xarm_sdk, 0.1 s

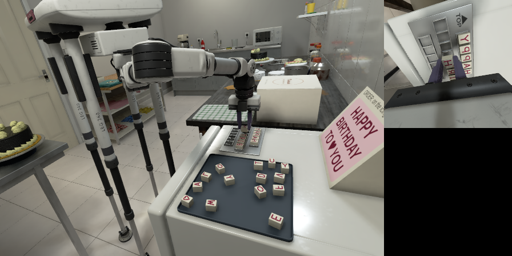R 592 226 55, 0 -1 -100, 93 36 0, 25. Base. Camera 989 -406 409, -68 60 -42, 70 70 -12
arm.set_servo_cartesian([592.1, 225.7, 55.2, -179.8, 0.4, 111.4])
arm.set_gripper_position(194)
base.move(0.0, 0.0, 0.0)

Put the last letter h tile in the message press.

arm.set_servo_cartesian([592.0, 225.6, 46.1, -179.8, 0.5, 111.4])
arm.set_gripper_position(148)
